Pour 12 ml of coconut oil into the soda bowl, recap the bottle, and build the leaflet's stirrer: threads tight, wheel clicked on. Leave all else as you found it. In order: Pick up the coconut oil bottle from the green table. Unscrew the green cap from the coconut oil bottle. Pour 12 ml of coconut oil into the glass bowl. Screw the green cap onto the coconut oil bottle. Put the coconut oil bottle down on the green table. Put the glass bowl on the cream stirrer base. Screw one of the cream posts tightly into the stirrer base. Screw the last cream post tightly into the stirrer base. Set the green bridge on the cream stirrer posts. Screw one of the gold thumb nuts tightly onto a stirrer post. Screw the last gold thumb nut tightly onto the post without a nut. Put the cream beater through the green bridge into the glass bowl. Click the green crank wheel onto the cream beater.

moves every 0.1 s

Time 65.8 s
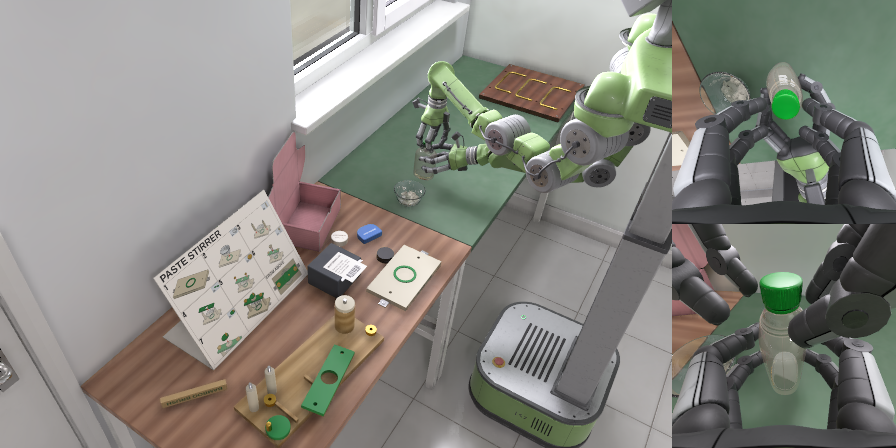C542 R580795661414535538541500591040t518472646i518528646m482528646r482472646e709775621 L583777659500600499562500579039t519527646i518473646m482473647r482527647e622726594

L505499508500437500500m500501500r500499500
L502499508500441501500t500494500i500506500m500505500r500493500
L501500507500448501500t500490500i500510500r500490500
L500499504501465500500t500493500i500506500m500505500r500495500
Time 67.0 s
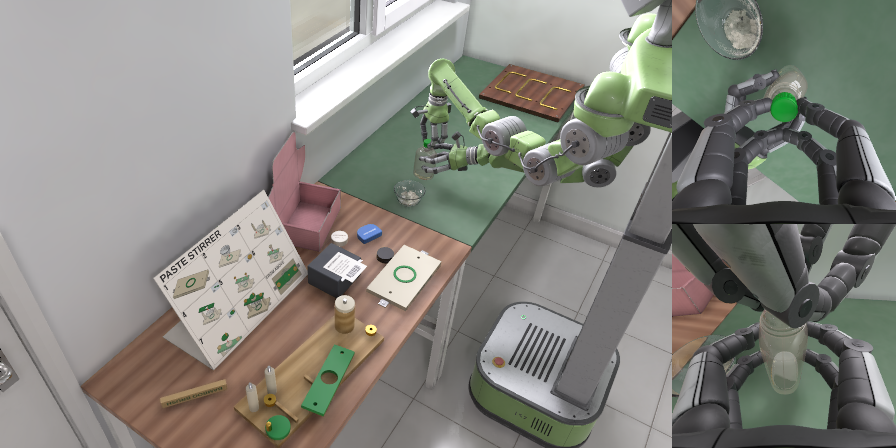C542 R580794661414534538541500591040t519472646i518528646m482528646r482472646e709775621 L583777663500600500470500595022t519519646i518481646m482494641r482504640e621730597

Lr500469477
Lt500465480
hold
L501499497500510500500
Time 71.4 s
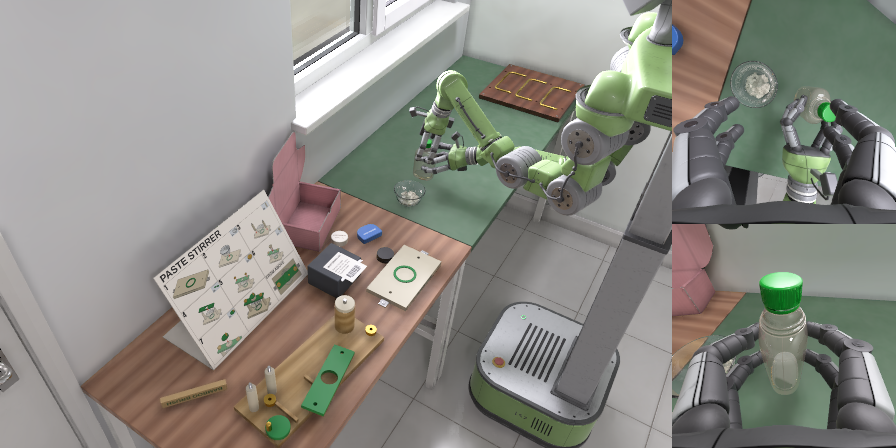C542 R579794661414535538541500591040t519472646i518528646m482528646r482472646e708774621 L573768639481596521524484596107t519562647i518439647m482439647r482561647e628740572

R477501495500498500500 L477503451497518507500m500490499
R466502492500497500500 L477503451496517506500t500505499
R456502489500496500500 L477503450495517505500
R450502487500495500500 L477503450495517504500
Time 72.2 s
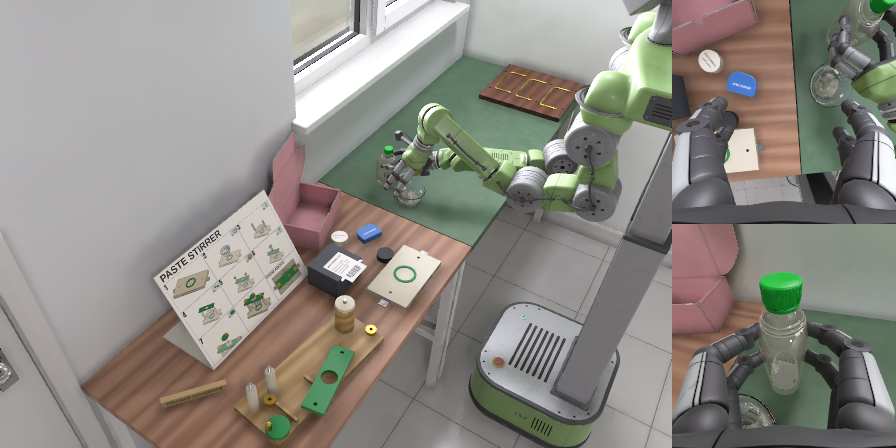C542 R544796653411535529531500595040t519472646i518528646m482528646r482472646e676768625 L554770600478595523567497574126t519571646i518429647m482429646r482571647e630743552

R467503487499496500500 L492500480499507504500
R477505491 L497500489500504503500
R489507495500499500500 L500500496
R497507497500499500500e493500500 L501499498
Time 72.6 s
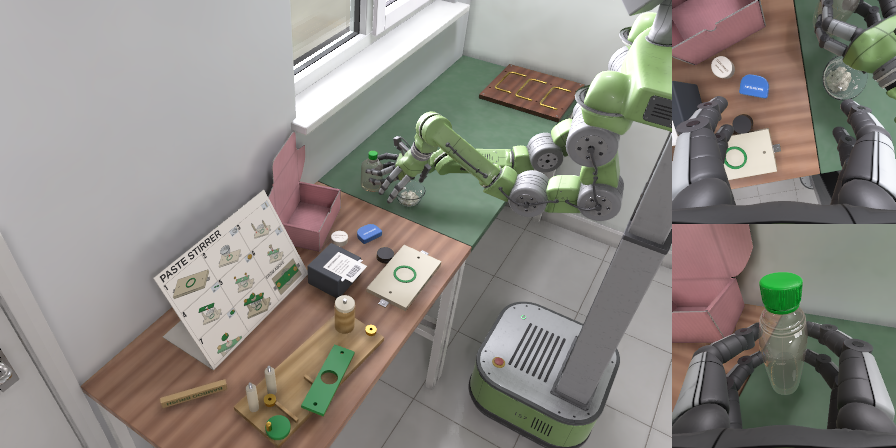C542 R532798649410535526528500596040t519472646i518528646m482528646r482472646e665763625 L551771594476594525572500569126t519571646i518429647m482429646r482571647e631743550

R501506499
R501503500
hold
hold
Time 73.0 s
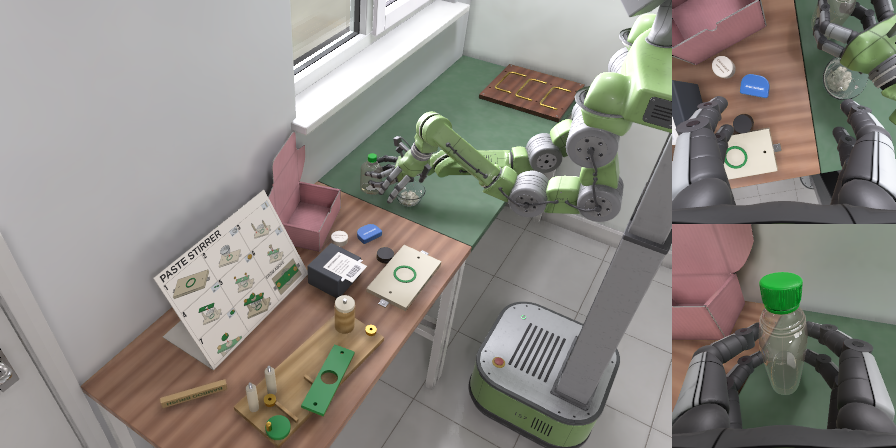C542 R532800648410535525527500596040t519472646i518528646m482528646r482472646e665763625 L551771594476594525572500569126t519571646i518429647m482429646r482571647e631744550

hold
hold
hold
R502499501 L502499501
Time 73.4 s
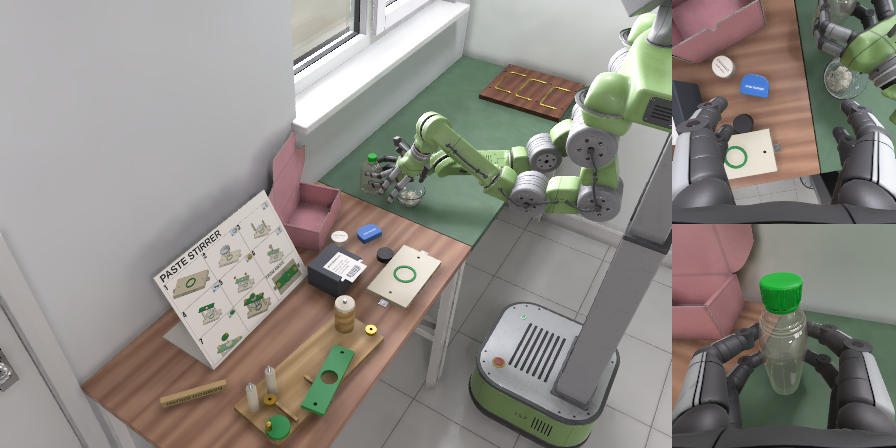C542 R532800648410535525527500596040t519472646i518528646m482528646r482472646e665763625 L551771594476594525572500569126t519571646i518429647m482429646r482571647e631744550

L502499502
hold
hold
hold
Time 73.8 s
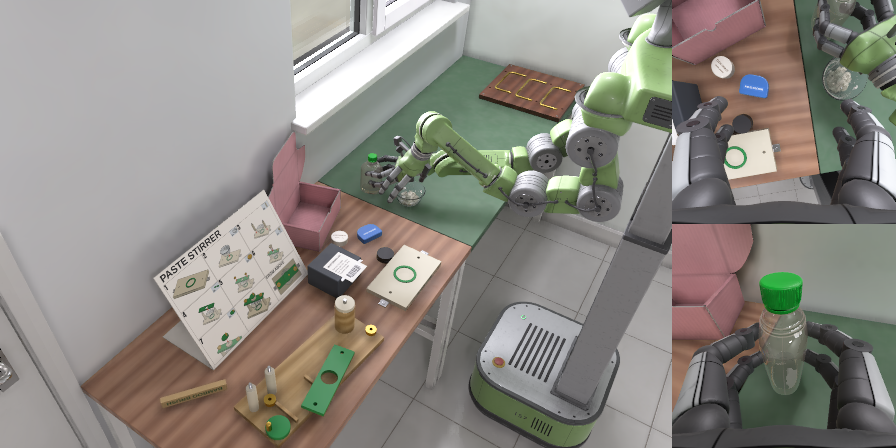C542 R533800648410535525527500596040t519472646i518528646m482528646r482472646e665763625 L552771595476594525572500569126t519571646i518429647m482429646r482571647e631744550

Rt500515496i500479494m500478493r500522493
Rt500501500i500499500m500499500r500501500
Rt500499500i500501500m500501500r500499500
Rt500499500i500501500m500501500r500499500
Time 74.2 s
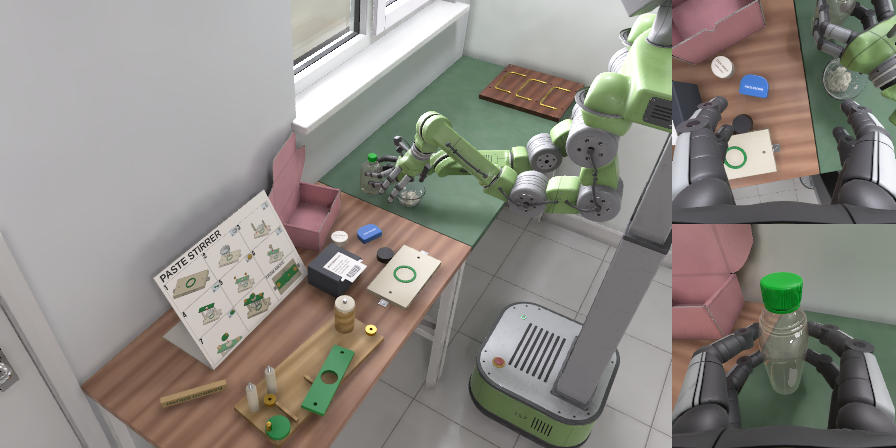C542 R533800648410535525527500596045t519470646i518530647m482531647r482470646e665763625 L552771595476594525572500569126t519571646i518429647m482429646r482571647e631744550

Rt500499500i500501500m500501500r500499500
Rt500498500i500501500m500501500r500499500
Rt500492500i500508500m500508500r500492500
Rt500488500i500512500m500511500r500488500
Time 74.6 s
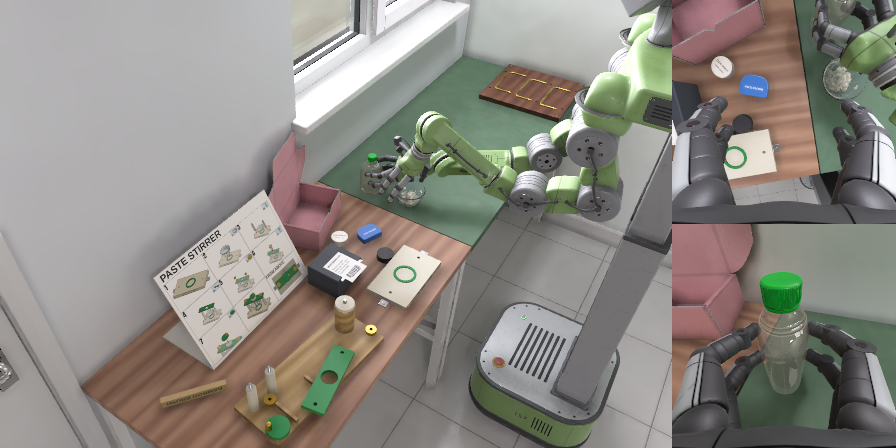C542 R533800648410535525527500596050t519467646i518533647m482533647r482467646e665763625 L552771595476594525572500569126t519571646i518429647m482429646r482571647e630744550

Rt500492500i500509500m500509500r500491500
Rt500497500i500504500m500504500r500496500
hold
hold
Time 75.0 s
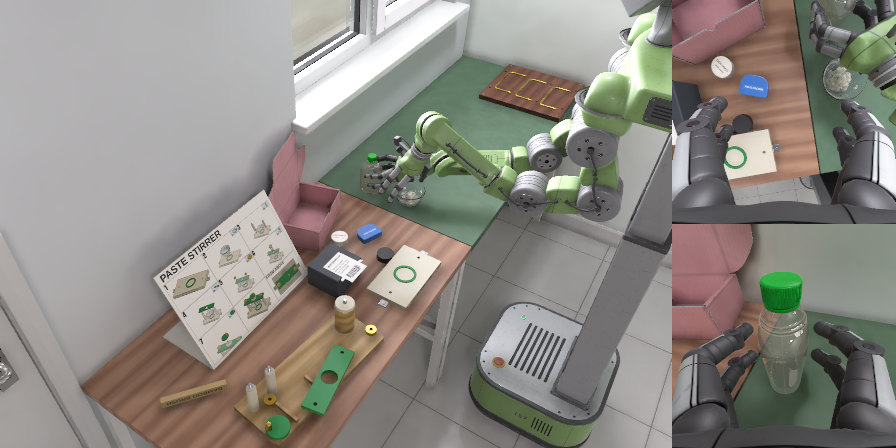C542 R533800648410535525527500596066t519459647i518541647m482541647r482459646e665763625 L552771595476594525572500569126t519571646i518429647m482429646r482571647e631744550

hold
hold
R505497499
R510495498
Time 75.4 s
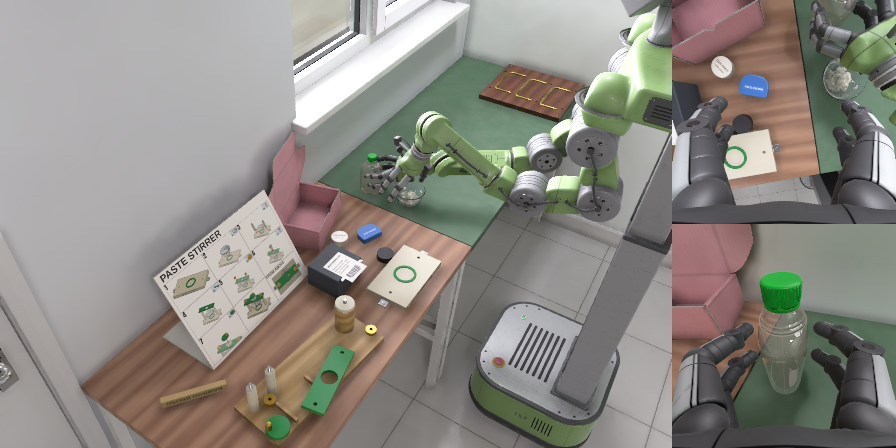C542 R533800648410535525527500596066t519459647i518541647m482541647r482459646e666764625 L551771595476594525572500569126t519571646i518429647m482429646r482571647e631744550

R518493496
R526490494
R532487495500500499500
R535484500 L502499501
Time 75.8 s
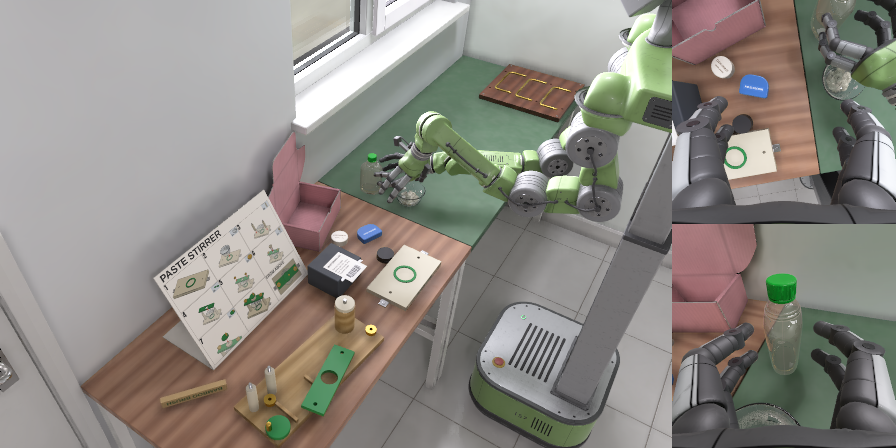C542 R542796646410536525527500596066t519459647i518541647m482541647r482459646e676768624 L552771595476594525572500569126t519571646i518429647m482429646r482571647e631744550

R536481510500501497500 L503501504
R536479520501502494500 L504504509
R535477530501502492500 L506508517
R535478537501503490500 L509513525
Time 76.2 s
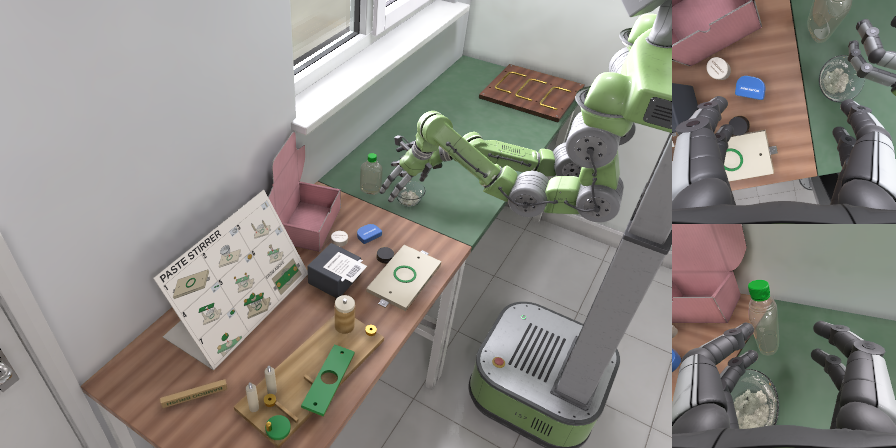C542 R557788653413542527528497596066t519459647i518541647m482541647r482459646e687771625 L553772598476594525572500569126t519571646i518429647m482429646r482571647e631745551

R536479541500503490500 L512517534
R537481542500503490500 L514520539
R538483542500503489500 L515521542
R538484542501503489500e502497505 L515521541e501504514
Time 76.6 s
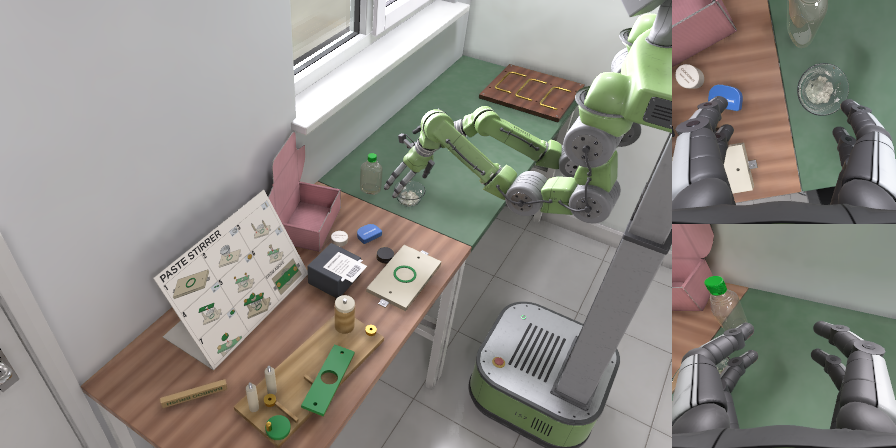C542 R570782667420552529531494595066t519459647i518541647m482541647r482459646e692770627 L557779611476594524572500570126t519571646i518429647m482429646r482571647e631748556

R539485541501503489500e501497509 L514520540
R541486541500503489500 L513519537
R541487540500503489500 L511516530
R542488540500503489500 L508511522
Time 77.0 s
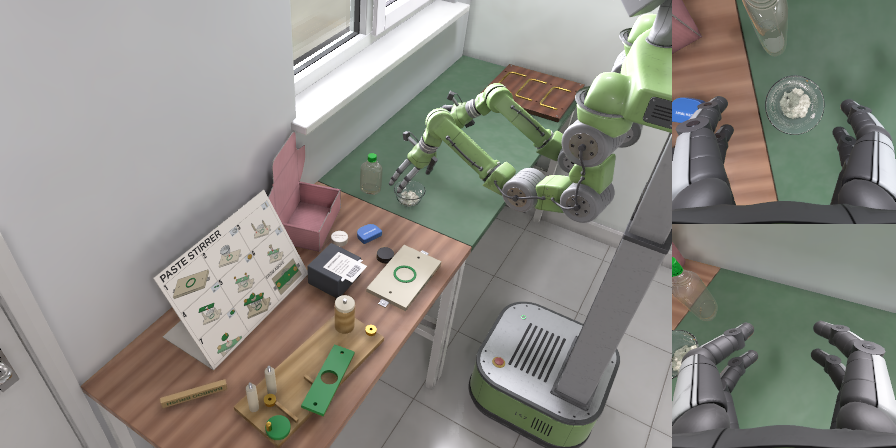C542 R588776686431565532533488594066t519459647i518541647m482541647r482459646e693768631 L563789629476594524572500570126t519571646i518429647m482429646r482571647e631749562

R543489539500502489500 L505506513
R544490537500502489500 L503503506
R545491536500503489500 L502500502
R546492535500503489500 L502500500500501500500
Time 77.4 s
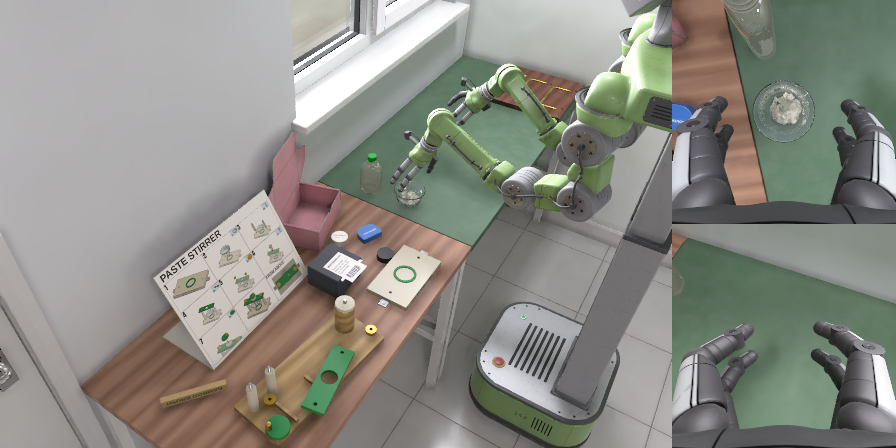C542 R606772701442574534533484593066t519459647i518541647m482541647r482459646e693765636 L564791633476594524572500570126t519571646i518429647m482429646r482571647e631750563

R547492534500503489500
R548494532500502489500
R549494530500502489500
R550495528500502489500e502493515
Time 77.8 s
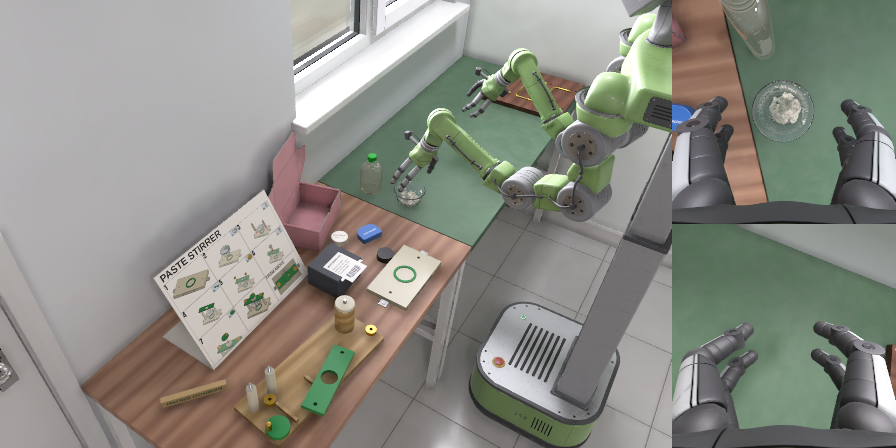C542 R626770714454582535532479592066t519459647i518541647m482541647r482459646e694762641 L564791633476594524572500569126t519571646i518429647m482429646r482571647e631750563

R551496525500503489500e503494514 L500499499
R552498523499503489500e505495513
R554498520499502489500
R555499516499502489500
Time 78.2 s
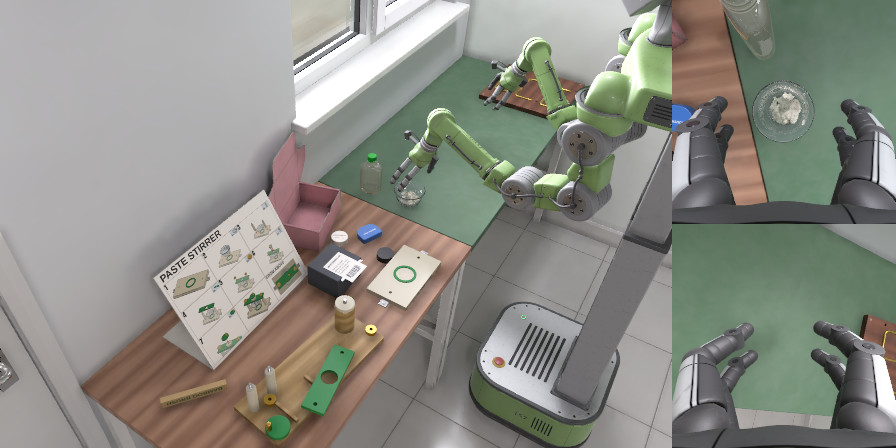C542 R648769724467588535531475592066t519459647i518541647m482541647r482459646e697759646 L564791633476594524572500569126t519571646i518429647m482429646r482571647e631750563

R555501512500502489500
R555502509500502489500
R555503505499502489500
R554503501499502489500
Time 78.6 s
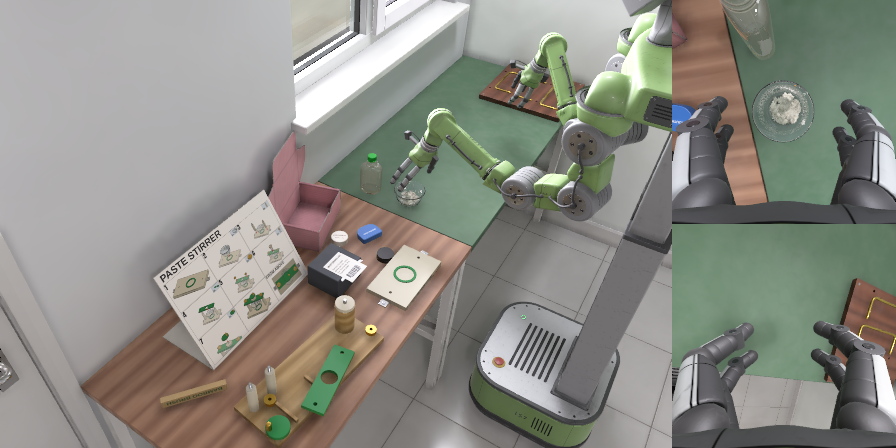C542 R668770728480592535530472591066t519459647i518541647m482541647r482459646e702758647 L564791633476594524572500569126t519571646i518429647m482429646r482571647e631750563

R546503499499502490500
R537503497499501492500
R524502497500501495500e504503498
R514501497500501497500e502503499
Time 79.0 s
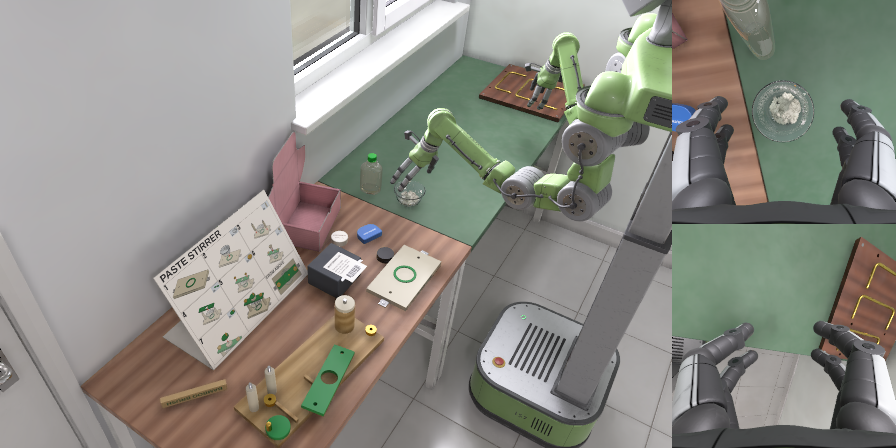C542 R687772727492594534528470591066t519459647i518541647m482541647r482459646e705758645 L564791633476594524572500569126t519571646i518429647m482429646r482571647e631750563

Re500502500
R502499499
hold
hold
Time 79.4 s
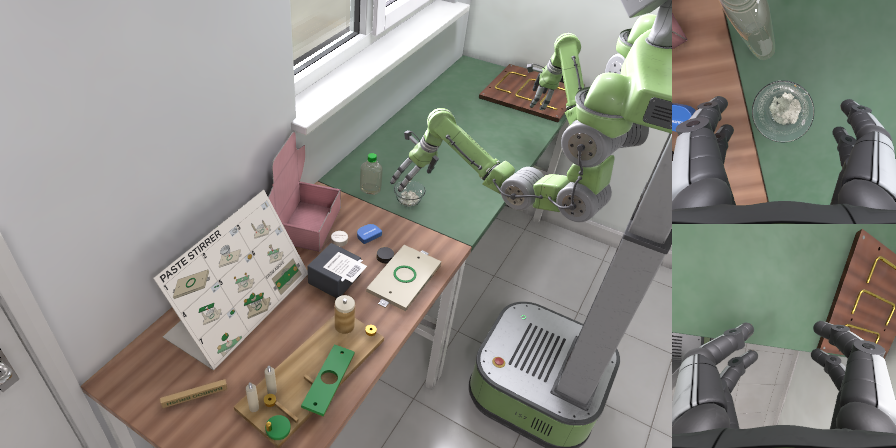C542 R689772727493594533528470591066t519459647i518541647m482541647r482459646e705758645 L564791633476594524572500569126t519571646i518429647m482429646r482571647e631750563

hold
hold
hold
R499499497 L500500498
